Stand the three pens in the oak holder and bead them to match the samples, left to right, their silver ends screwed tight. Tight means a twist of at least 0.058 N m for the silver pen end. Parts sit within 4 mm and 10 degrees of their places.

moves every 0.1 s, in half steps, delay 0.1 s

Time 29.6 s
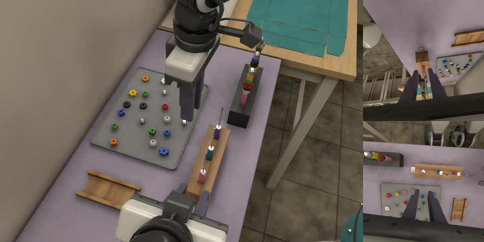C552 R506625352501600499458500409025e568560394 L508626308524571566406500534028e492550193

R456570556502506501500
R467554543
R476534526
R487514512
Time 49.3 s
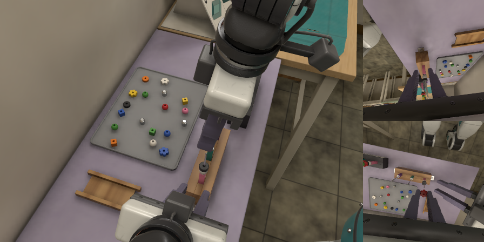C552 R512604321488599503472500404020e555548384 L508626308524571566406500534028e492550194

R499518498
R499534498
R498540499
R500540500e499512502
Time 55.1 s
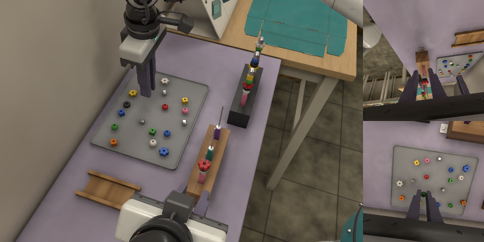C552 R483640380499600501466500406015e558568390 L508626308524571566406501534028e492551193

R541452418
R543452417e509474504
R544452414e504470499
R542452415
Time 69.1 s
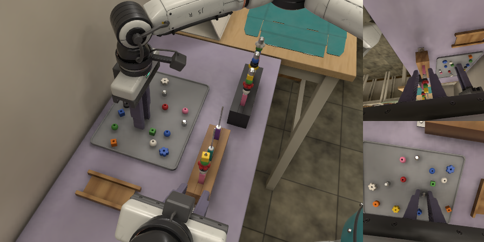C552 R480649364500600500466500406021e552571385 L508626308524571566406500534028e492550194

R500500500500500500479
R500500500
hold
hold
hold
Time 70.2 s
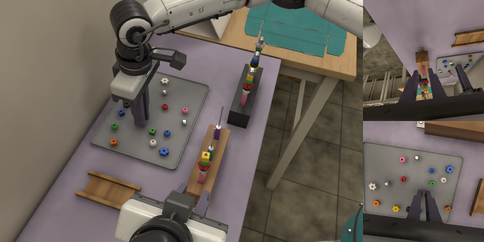C552 R480647364500600500466500406012e552571385 L508626308524571566406501534028e492550194

R529436463e513466509
R539434447e515462508
R547440439
R552444435
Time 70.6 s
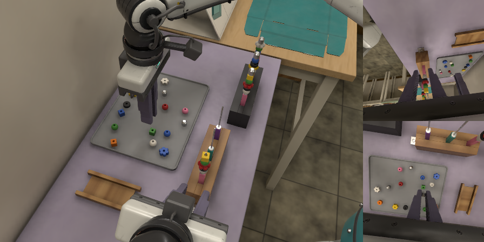C552 R486635356499600500466500406012e555564387 L508626308524571566406501534028e492551193

R552442433
R549442432
R550444434
R550444434
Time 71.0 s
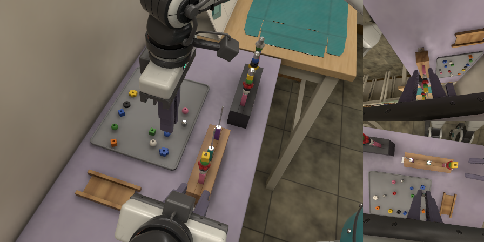C552 R497623342499600500466500406012e557558388 L508626308524571566406500534028e493551193

R550444434
R548444434
R545448439
R533462455
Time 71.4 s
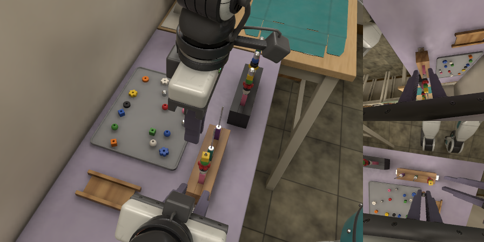C552 R509609326499600501466500406012e555552385 L508626308524571566406501534028e493551193

R521476471e495476489
R511490487e498486494
hold
hold
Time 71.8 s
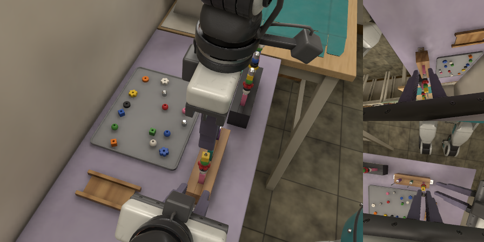C552 R513604320500600500466500406012e554547383 L508626308524571566406500534028e492550193

R498500501
R500502500
R500516500
R498530501
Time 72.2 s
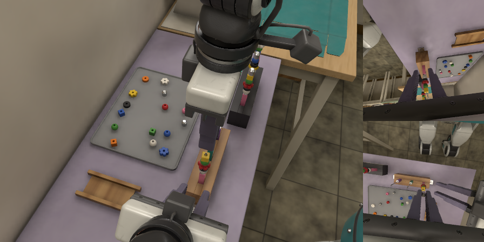C552 R513605321500600500466500406012e554547383 L508626308524571566406500534028e492550193

R498538501
R498536501
R500528500
R499518498
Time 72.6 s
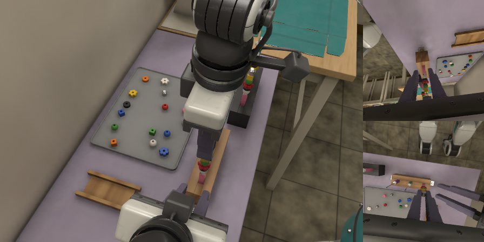C552 R513613321500600500466500406012e553551384 L508626308524571566406500534028e492550193

R502510499
hold
R500504500
hold
R500504500500508500500
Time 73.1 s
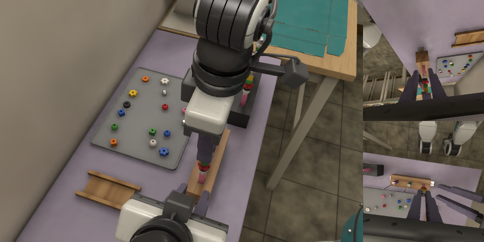C552 R513614320500600500466500406012e553552384 L508626308524571566406500534028e492550193

R500504500500544500500
R500504500500582500500e504484499
R500504500500598500500 L500500500
R500504500500600500500
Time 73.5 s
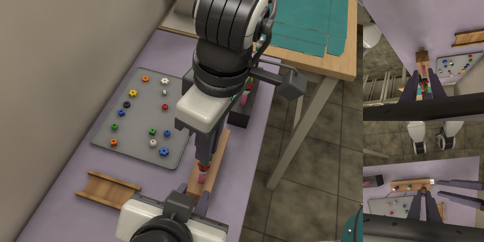C552 R513614320500600500445500416012e553550383 L508626308524571566406500534028e492550193

R500504500498602501500
R500504500498602501500
R500504500500602500500e506482498
R500504500500602500500
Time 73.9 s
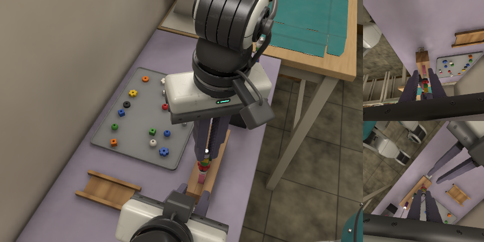C552 R513614320500600500403500477012e554548383 L509626308524571566406500534028e492550194

R500504500500602500500
R500504500498602501500
R500504500498602501500e505482494
R500504500500602500500
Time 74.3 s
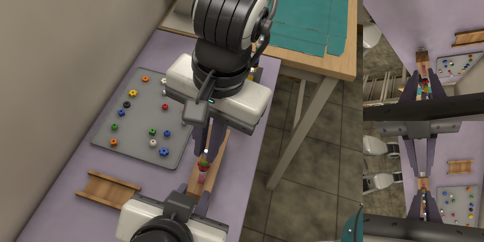C552 R513614320500600500420500560012e555545383 L509626308524571566406500534028e492550194

R500504500500602500500
R500504500500602500500
R500504500500602500500e504480493
R500504500500602500500
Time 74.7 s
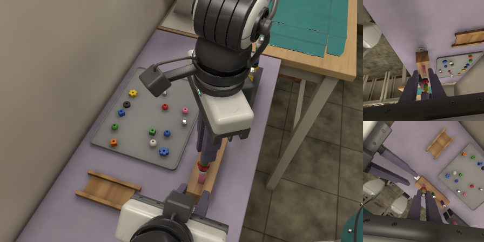C552 R513614320500600500484500599012e556541382 L509626308524571566406500534028e492550194

R500504500500602500500
R500504500500602500500
R500502500500602500500e505476490
R500502500500602500500
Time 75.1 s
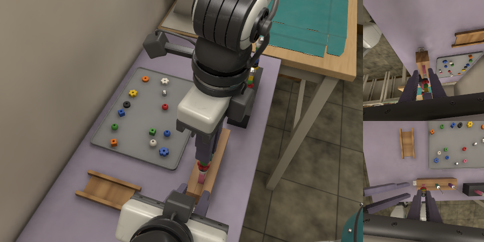C552 R513614320500600500549500587012e557537380 L509626308524571566406500534028e492550194

R500504500500604500500
R500502500500602500500
R500502500500602500500e507474488
R500502500500594500514
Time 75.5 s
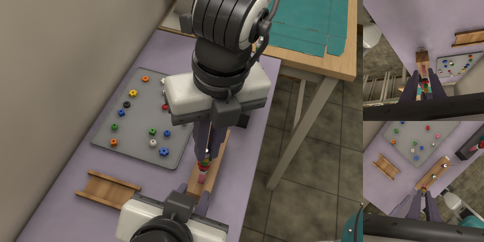C552 R513614320500600500598500518012e558532378 L509626308524571566406500534028e492550194

R500502500500558500509
hold
R500502500500502500500
hold
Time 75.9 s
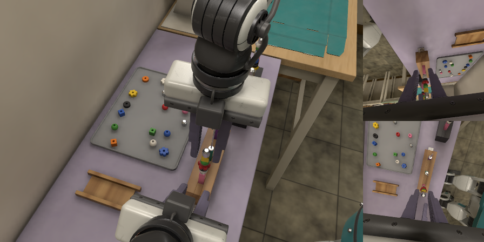C552 R513614321500600500596500472026e559529377 L508626308524571566406501534028e492550194

hold
R500498500500500500505
hold
R498500501500492500500
R498500501500454500500
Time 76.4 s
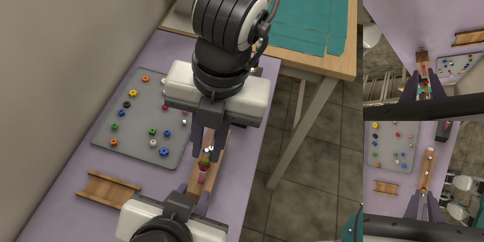C552 R513614321500600500596500472021e559529377 L508626308524571566406500534028e492550194

R500500500500414500500
R502500499500396500500
R500502500500392500500e496520509
R500502500500392500500
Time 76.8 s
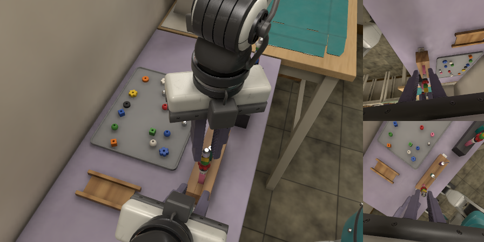C552 R513614320500600500596500526021e558533379 L508626308524571566406500534028e492550194

R500500500500394500500
R500500500500394500500
R500500500500392500500
R500500500500392500500e495516506
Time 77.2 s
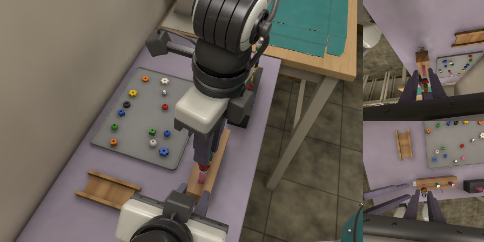C552 R513614320500600500555500583021e557538381 L508626308524571566406500534028e492550193

R500500500500392500500
R500500500500392500500
R500500500500394500500
R500500500500394500500e497514503
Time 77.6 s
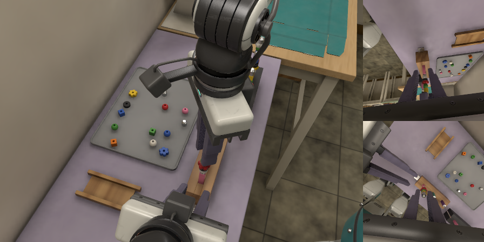C552 R513614320500600500466500594021e556542382 L508626308524571566406500534028e492550193

R500502500500392500500
R500500500500392500500
R500500500500394500500e494514502
R500500500500394500500
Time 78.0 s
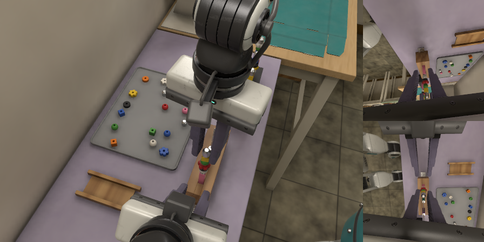C552 R513614320500600500408500539021e555546383 L508626308524571566406500534028e492550193

R500500500502392499500
R500500500502392499500
R500500500499392498500e496514501
R500500500499394498500
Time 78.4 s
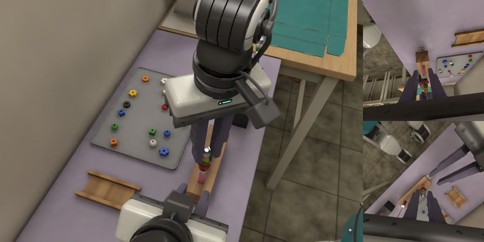C552 R513614320500600500409500459021e554549383 L508626308524571566406500534028e492550194

R500500500500394500500
R500502500500392500500e499510502
R500502500500392500500
R500500500500392500500
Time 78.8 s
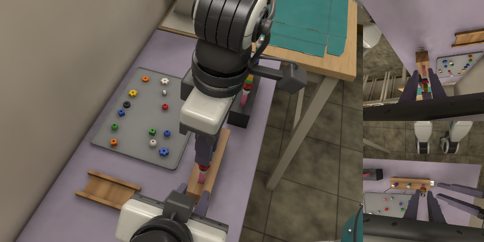C552 R513614320500600500458500409021e553552384 L508626308524571566406500534028e492550194

R500500500502392499500
R500500500500394500500e495508497
R500500500500400500500
R500500500500438500500
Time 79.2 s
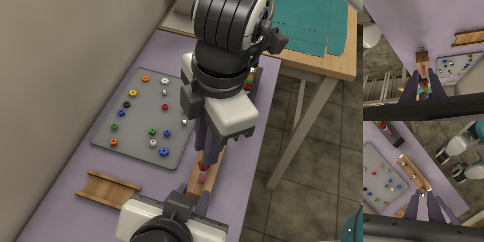C552 R513614320500600500538500408021e552555384 L508626308524571566406500534028e492550194

R500500500
R500500500501498502500
R500500500501500502486
hold
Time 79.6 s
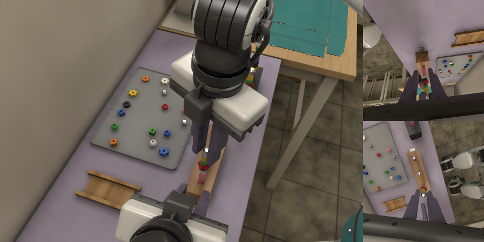C552 R513614320500600500570500428021e552556384 L508626308524571566406500534028e492550194

hold
hold
hold
hold
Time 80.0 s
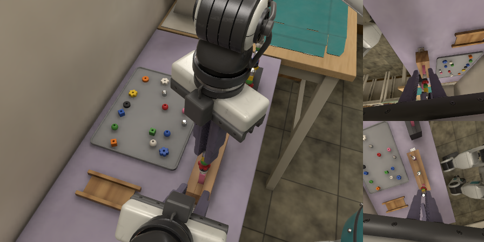C552 R513614320500600500570500428012e552556384 L508626308524571566406500534028e492550194

hold
R500500500500500500504
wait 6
R500500500500546500500
R500500500500592500500e504486501
R500500500500606500500
R500500500500606500500
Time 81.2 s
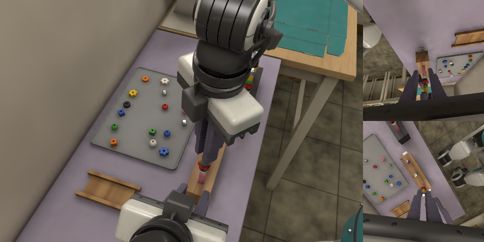C552 R513614320500600500541500409012e552555384 L508626308524571566406500534028e492550194

R500500500498606501500
R500500500498608501500e506484500
R500500500500608500500
R500500500500608500500
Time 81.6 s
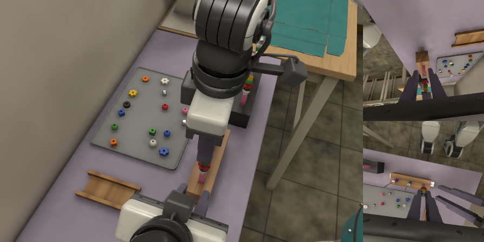C552 R513614320500600500471500404012e553552384 L508626308524571566406500534028e492550194

R500500500498608501500e506484498
R500500500498606501500
R500500500498606501500
R500500500500608500500
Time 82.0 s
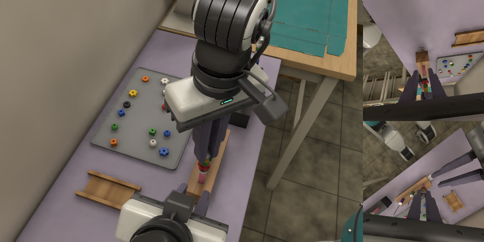C552 R513615321500600500406500465012e554549383 L509626308524571566406500534028e492550194

R500500500500608500500e505480496
R500500500501608502500
R500500500501608502500
R500498500500606500500
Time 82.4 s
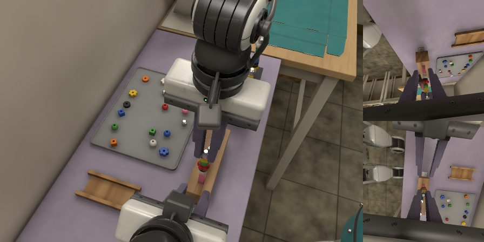C552 R513615321500600500411500545012e555545383 L508626308524571566406500534028e492550193

R500498500500606500500e505480494
R500500500500608500500
R500500500501608502500
R500500500501608502500e506478492
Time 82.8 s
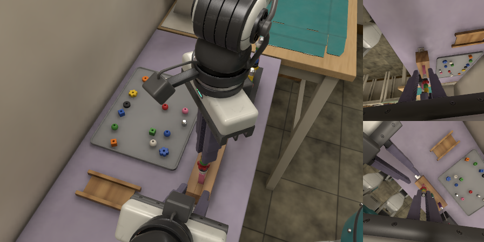C552 R513614321500600500463500593012e556542382 L508626308524571566406500534028e492550194

R500500500500606500500
R500500500500606500500
R498500501500608500500e505476490
R500500500500608500500
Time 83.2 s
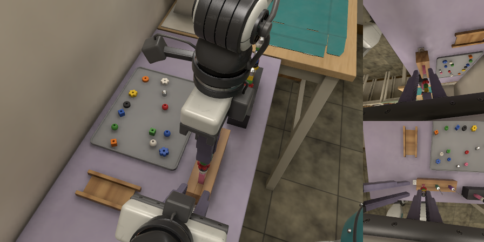C552 R513615321500600500552500586012e557537381 L508626308524571566406501534028e492550193

R500498500500608500500
R500498500500606500500
R500500500500608500500
R500500500500600500515e506472486
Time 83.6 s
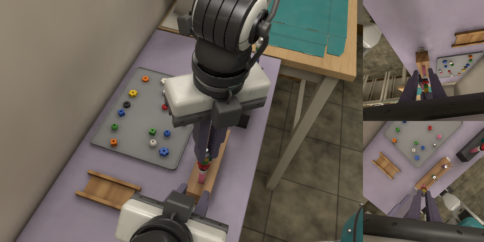C552 R513614321500600500598500520012e558533379 L508626308524571566406500534028e492550193

R500500500500562500509
hold
hold
R500500500500492500500
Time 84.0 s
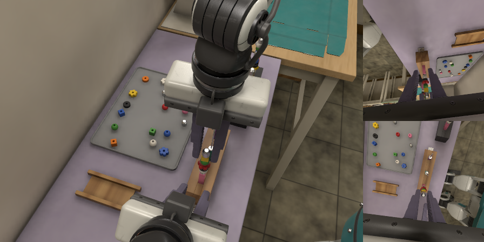C552 R513614321500600500596500472024e559529377 L508626308524571566406500534028e492550193

R500500500500456500500
R500500500500416500500
R500500500500398500500
R500500500500394500500
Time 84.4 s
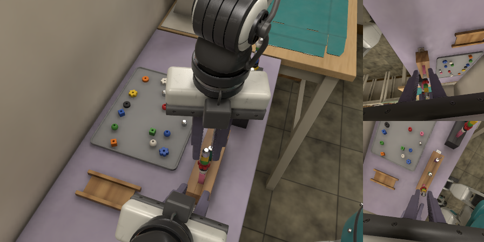C552 R513614320500600500600500505021e559531378 L508626308524571566406500534028e492550194

R500500500500394500500
R500500500500396500500e495516506
R500500500500396500500
R500500500500394500500
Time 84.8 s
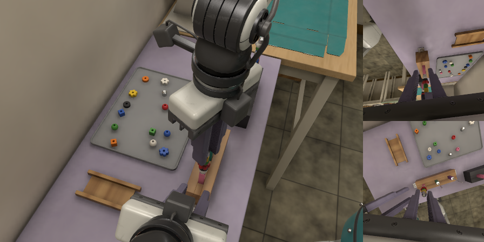C552 R513614321500600500565500576021e557536380 L508626308524571566406500534028e492550194

R500500500500394500500
R500500500500396500500e495516506
R500500500500396500500
R500500500500394500500
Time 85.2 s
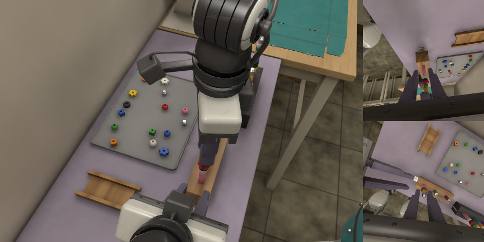C552 R513614320500600500500500600021e556541382 L508626308524571566406500534028e492550194

R500502500500394500500
R500502500500396500500e497514503
R500500500500396500500
R500500500500394500500
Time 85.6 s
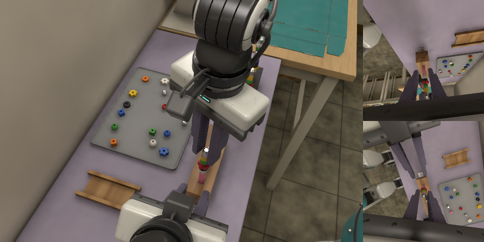C552 R513614320500600500428500570021e555545383 L508626308524571566406500534028e492550194

R500500500500394500500
R500500500500396500500e496510499
R500500500502396499500
R500500500502394499500
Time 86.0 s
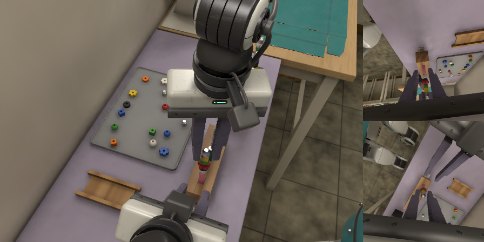C552 R513614320500600500401500487021e554548383 L508626308524571566406500534028e492550194

R500500500499394498500
R500500500499396498500e496510499
R500500500500396500500
R500500500500394500500
